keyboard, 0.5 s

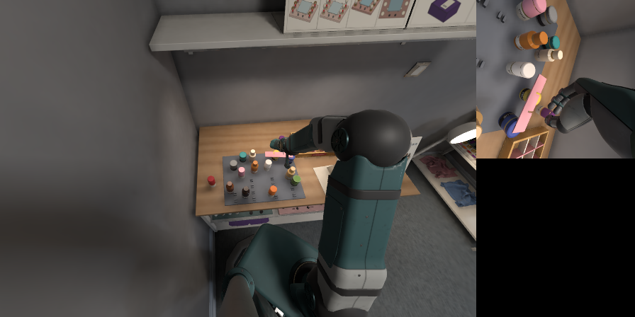R 238 692 496, 57 75 35, -75 29 60, 12, tips 16 34 123, 24 61 125, 6 61 125. Base. Head 35 58. Camera 850, 0 85 53, 100 0 0

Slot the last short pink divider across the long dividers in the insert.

> d8 r2 s8 i2 q26 l22 z3
